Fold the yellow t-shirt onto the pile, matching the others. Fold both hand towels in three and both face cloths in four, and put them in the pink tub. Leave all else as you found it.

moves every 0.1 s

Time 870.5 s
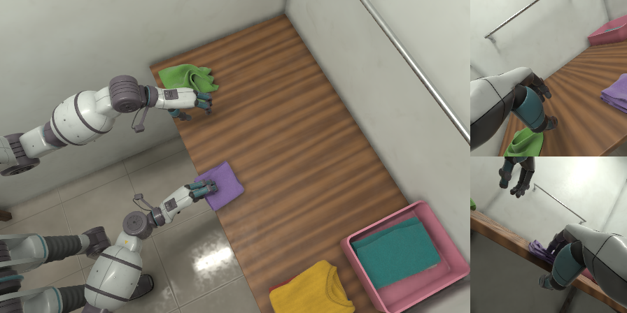C571 R473785319571562534556421526060t521518653i530598655m506598654e383753185 L466749380533594509409534476050t522477653i530407654m506407654e322749341

hold
Ri500499500
hold
Ri500500499
R500501500
hold
R500501500
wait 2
R499499499t500502500i500498500m500498500
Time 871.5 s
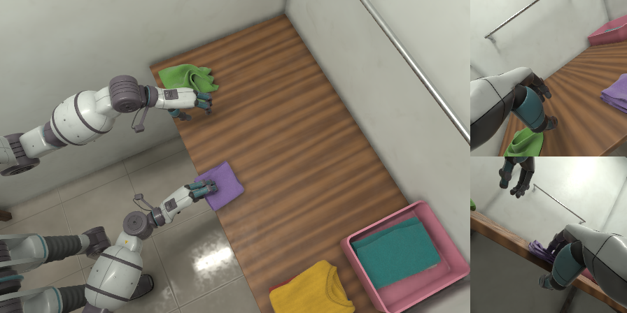C571 R473785319572561534555421526060t521518653i530598654m506598654e383753185 L466749380533594509409534476050t522477653i530407654m506407654e322749341

R498498499t500505500i500495500m500495500
R497498499
R498498499t500504500i500495500m500495500
R498498499t500504500i500495500m500495500
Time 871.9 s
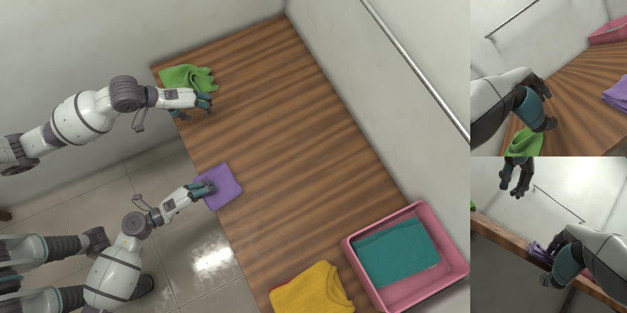C571 R472784319571561534555421526053t521522653i530595655m506595655e383753185 L466749380533594509409534476050t522477653i530407654m506407654e322749341

R499497499t500504500i500495500m500495500
R498497499t500504500i500495500m500494500
R498498499t500504500i500495500m500494500
R498498499t500504500i500495500m500494500
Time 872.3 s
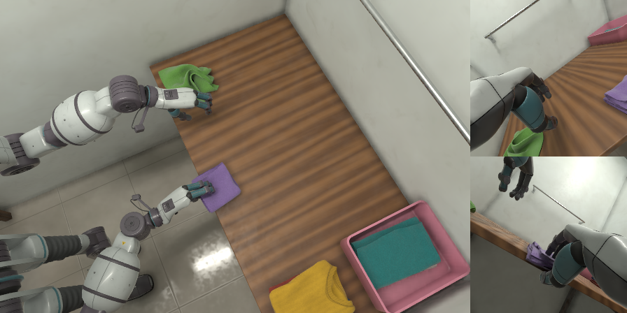C571 R471783318571561534555421526042t522527653i530589655m506589655e382753184 L466749380533594509409534476050t522477653i530407654m506407654e322749341

R499498500t500504500i500495500m500494500
R498498500t500504500i500494500m500494499
R498498499t500504500i500494500m500493499
R498498499t500504500i500494500m500493499
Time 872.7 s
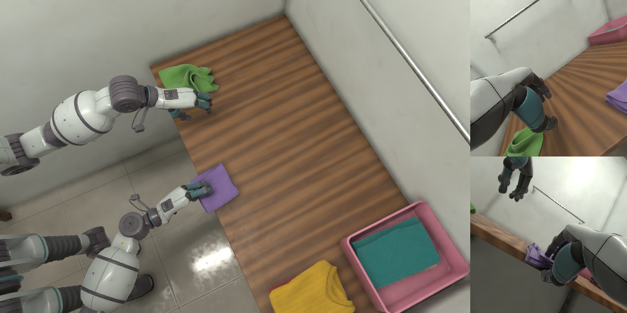C571 R470782318571561534555421526032t522531653i530583655m506583655e381753184 L466749380533594509409534476050t522477653i530407654m506407654e322749341

R498497499t500505500i500493500
R498497499t500505500i500493500m500494500
R498498499t500505500i500493500m500494500
R498498499t499505500i500492499m500494500
